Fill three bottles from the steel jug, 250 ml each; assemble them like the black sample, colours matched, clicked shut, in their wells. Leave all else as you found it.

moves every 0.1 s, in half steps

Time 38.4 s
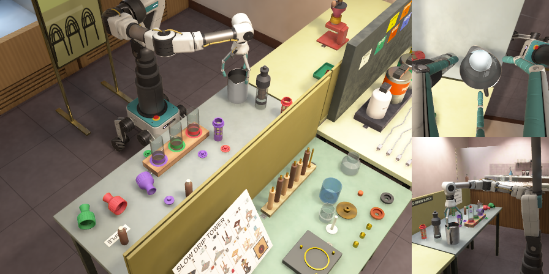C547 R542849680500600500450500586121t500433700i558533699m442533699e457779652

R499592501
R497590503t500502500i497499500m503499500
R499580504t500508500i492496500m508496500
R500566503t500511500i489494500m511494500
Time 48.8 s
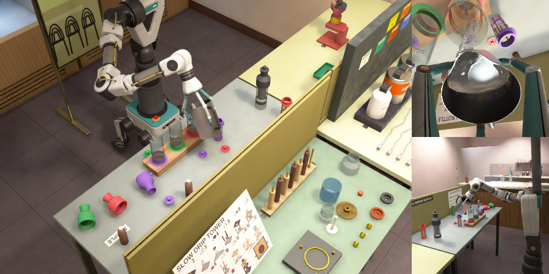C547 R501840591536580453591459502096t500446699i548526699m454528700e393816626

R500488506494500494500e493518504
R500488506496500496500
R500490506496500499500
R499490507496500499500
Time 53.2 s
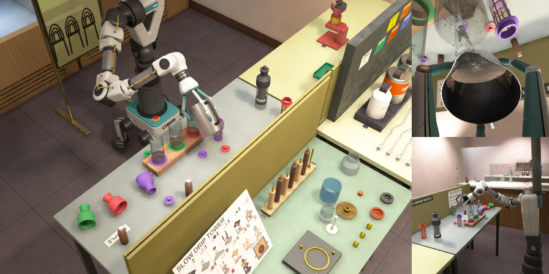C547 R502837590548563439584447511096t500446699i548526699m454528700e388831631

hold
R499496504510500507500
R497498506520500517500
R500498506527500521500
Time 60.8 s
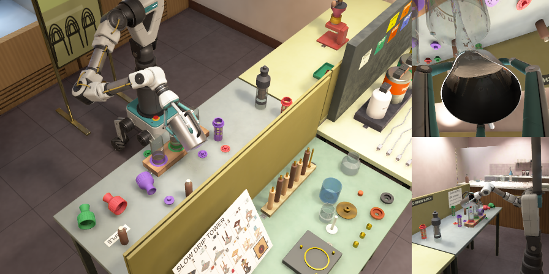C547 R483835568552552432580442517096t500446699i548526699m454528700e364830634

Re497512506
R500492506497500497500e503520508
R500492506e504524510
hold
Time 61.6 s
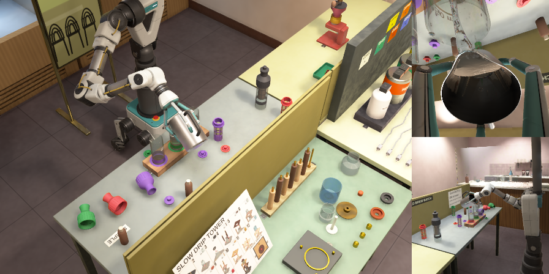C547 R484834568553549431578441518096t500446699i548526699m454528700e365834636

Re504522510
R499492504497500497500
hold
hold
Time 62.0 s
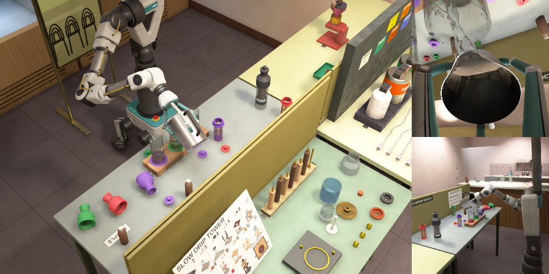C547 R483834568554548431578440519096t500446699i548526699m454528700e365837637

hold
R500498503510500507500
R500504503520500517500
R501504501527500521500
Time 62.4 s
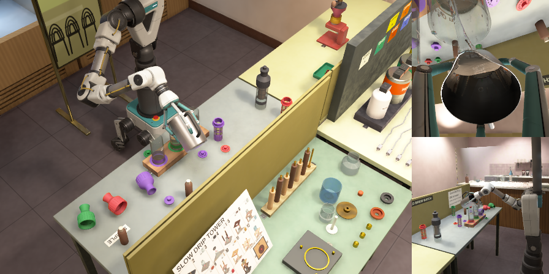C547 R483835568551555434581443515096t500446699i548526699m454528700e368836636

R501502504525500520500
R500498506517500514500
hold
hold
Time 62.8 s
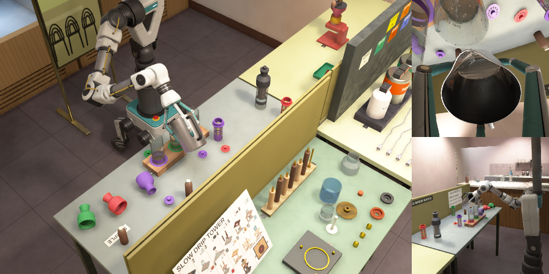C547 R483837569546566440585449509096t500446699i548526699m454528700e375833633

hold
hold
hold
hold
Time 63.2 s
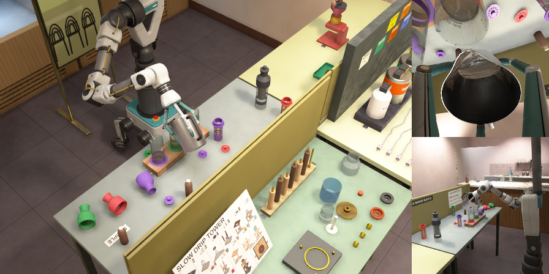C547 R483837569546566440585449509096t500446699i548526699m454528700e375833633

hold
hold
hold
hold
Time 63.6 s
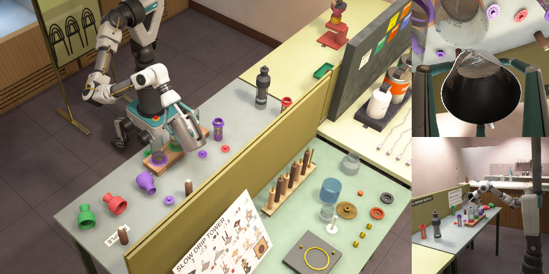C547 R483837569546566440585449509096t500446699i548526699m454528700e375833633

hold
hold
hold
hold
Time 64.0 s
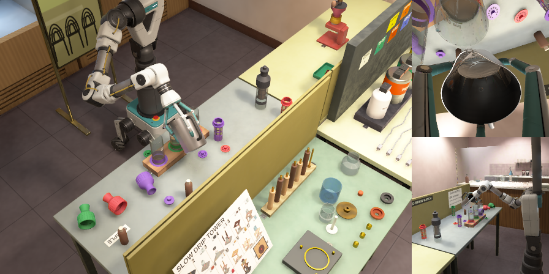C547 R483837569546566440585449509096t500446699i548526699m454528700e375833633

hold
hold
hold
hold
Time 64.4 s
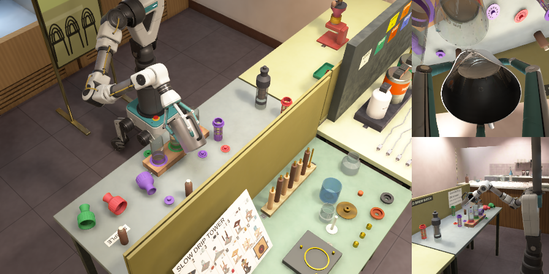C547 R483837569546566440585449509096t500446699i548526699m454528700e375833633

hold
hold
hold
R496488490499500499500
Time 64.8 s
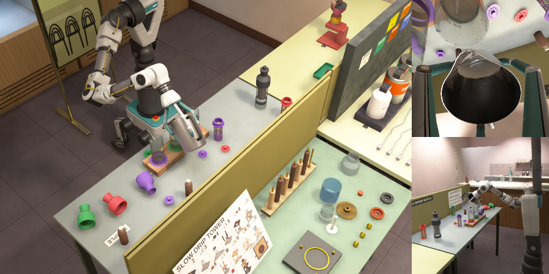C547 R483837569546566440585449509096t500446699i548526699m454528700e375833633

R490482473
R479476450497500497500
R469476438496500496500
R452482429494500494500
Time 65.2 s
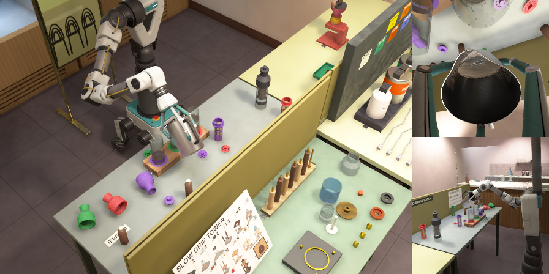C547 R480835560547564440585448510096t500446699i548526699m454528700e374832633

R437488428493500496500
R428496439
R431502456494500497500
R443506474
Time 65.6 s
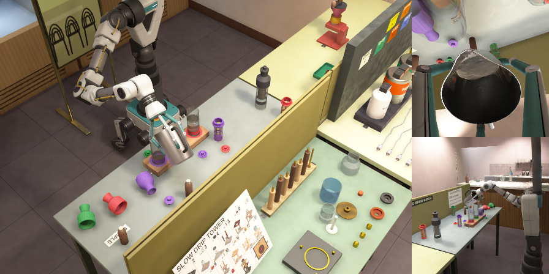C547 R468835549548562438584446512096t500446699i548526699m454528700e365830634

R456506487494500497500
R475498497490500493500
R487492504486500489500
R494488506484500487500
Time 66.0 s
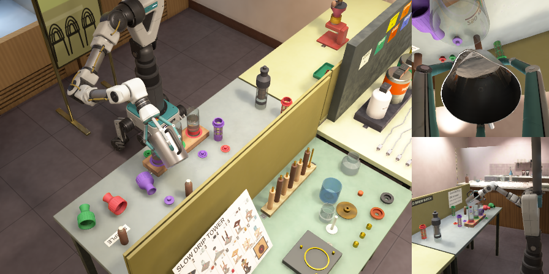C547 R464836547551556435581443515096t500446699i548526699m454528700e358831637

R499488507487500490500
R499488504490500493500e483504508
R499490504492500494500e487502507
R499490504493500496500e489502506
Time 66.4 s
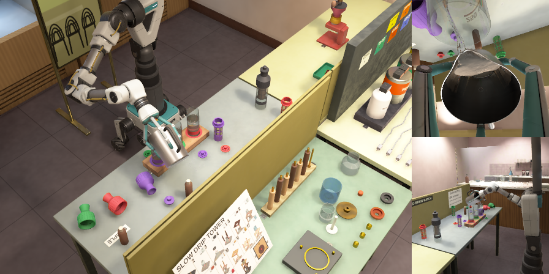C547 R464834547553550432579441518096t500446699i548526699m454528700e354832639

R500492506496500496500e492504506
R500490506496500496500
R500490506496500496500
R500492506494500497500
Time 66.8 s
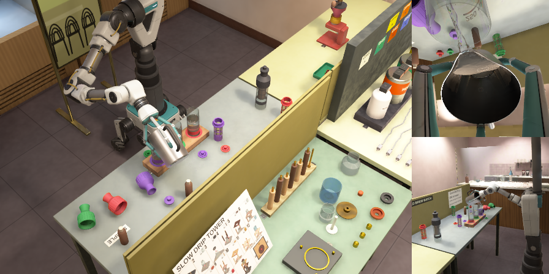C547 R464834547554547431577440520096t500446699i548526699m454528700e353832640

R500492506494500497500
hold
R499492504497500497500
R499492504497500497500
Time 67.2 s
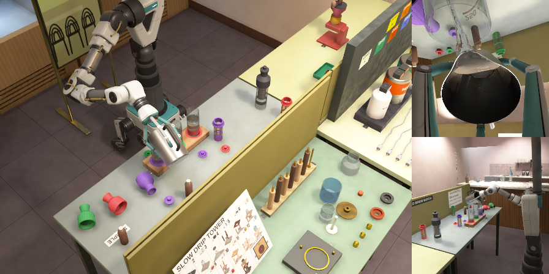C547 R464833547555545430577439521096t500446699i548526699m454528700e352833640

R499492504497500497500
hold
R500492506497500497500
hold
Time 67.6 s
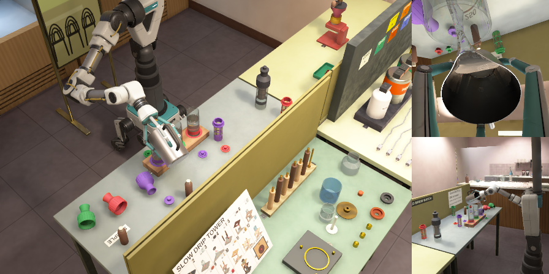C547 R464833547556543429576438522096t500446699i548526699m454528700e352833641

R500494506497500497500
R499492504
R499492504496500499500
hold
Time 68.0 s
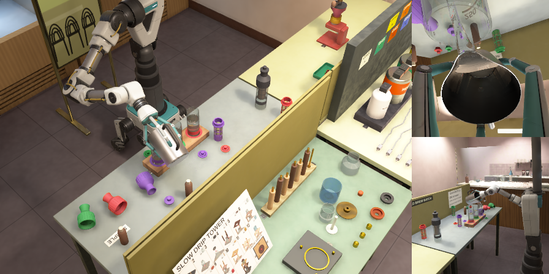C547 R464833547556542428575438522096t500446699i548526699m454528700e351834641

R500492506496500499500
hold
R500494506497500497500
hold
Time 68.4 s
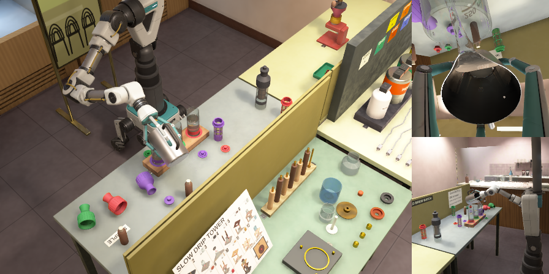C547 R464833547556540428574437523096t500446699i548526699m454528700e351834642

R499494504497500497500
R499492504
R499492504497500497500
hold
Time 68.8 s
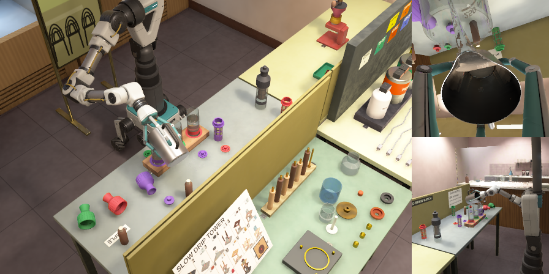C547 R464832547557539427574437524096t500446699i548526699m454528700e350835642

R499492504496500499500
hold
R500492506497500497500
R500492506497500497500
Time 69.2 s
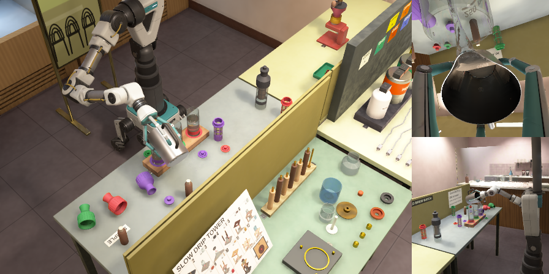C547 R464832547557537427573436525096t500446699i548526699m454528700e350835643

hold
hold
R499494507497500497500
hold
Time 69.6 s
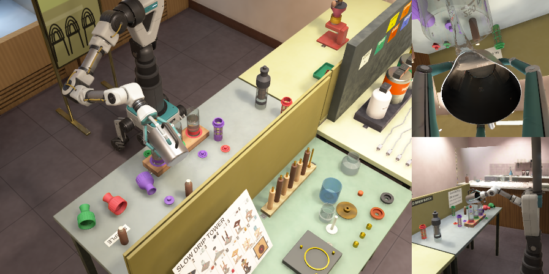C547 R464832547558536426572436526096t500446699i548526699m454528700e349836643

R497492506497500497500
R499490504496500499500
R499490504496500499500
hold
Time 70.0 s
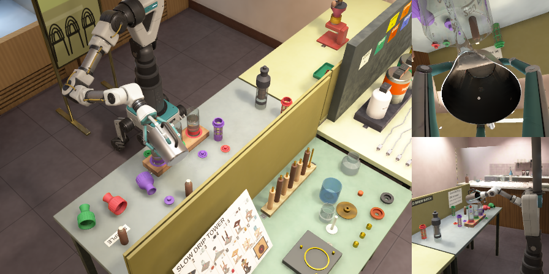C547 R464831547558534426572436527096t500446699i548526699m454528700e349837644

R500492506497500497500e504516507
Re510526510
R500494506497500497500
R499492504e508522509
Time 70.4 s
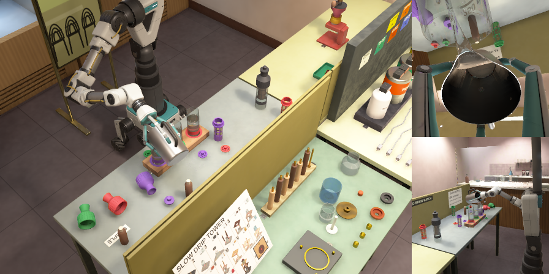C547 R464831547558532426571435528096t500446699i548526699m454528700e350840645

R499492504496500499500e504514507
R499492504e501510507
R499492504497500497500e497504506
R499492507497500497500e497502503
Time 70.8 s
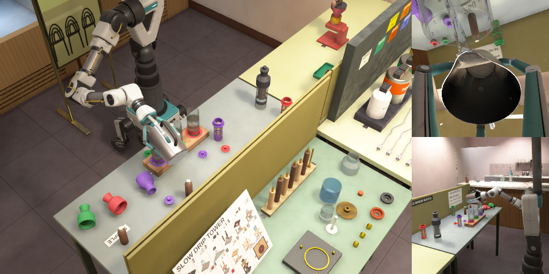C547 R463830547559530425570435529096t500446699i548526699m454528700e351842646

hold
R500494506
R500494503
R503500500508500509500
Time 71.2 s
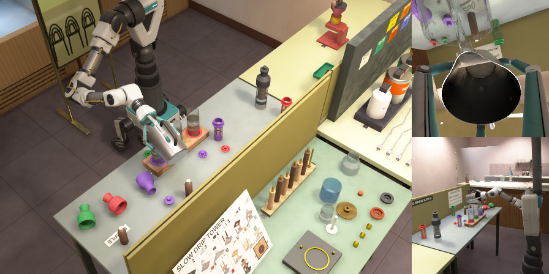C547 R463830548559530425570435529096t500446699i548526699m454528700e350842647

R506510497521500518500
R506510497527500521500
R503508500525500520500
R500502503517500514500
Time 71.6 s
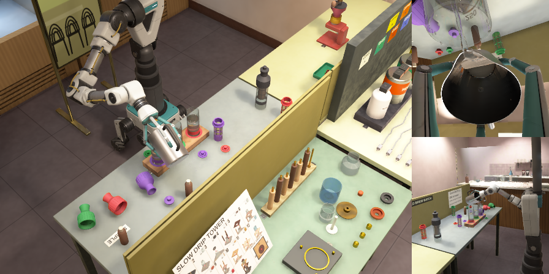C547 R464834547554547430577440520096t500446699i548526699m454528700e354837641

hold
hold
hold
hold
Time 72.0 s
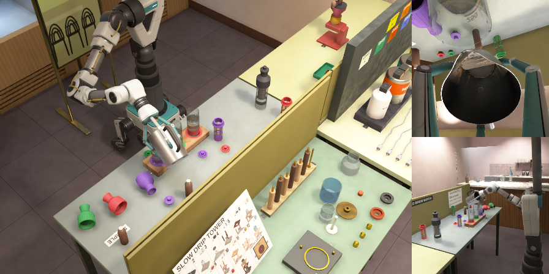C547 R464834547553550432579441518096t500446699i548526699m454528700e356835640

hold
hold
R503496503
hold
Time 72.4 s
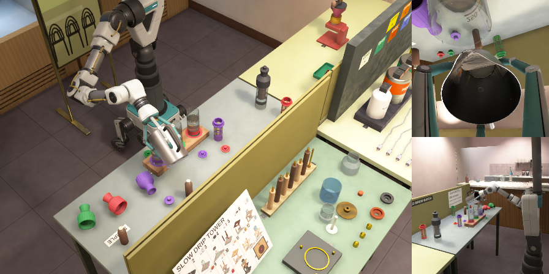C547 R464834547553550432579441518096t500446699i548526699m454528700e356835640

hold
R500494503
hold
hold
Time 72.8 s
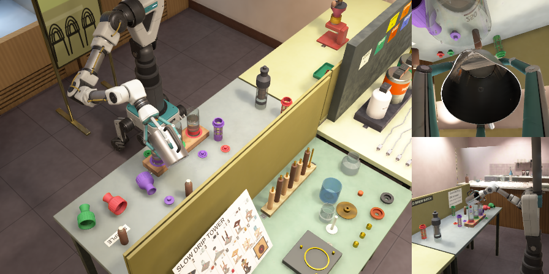C547 R464834547553550432579441518096t500446699i548526699m454528700e356835640

hold
hold
hold
hold
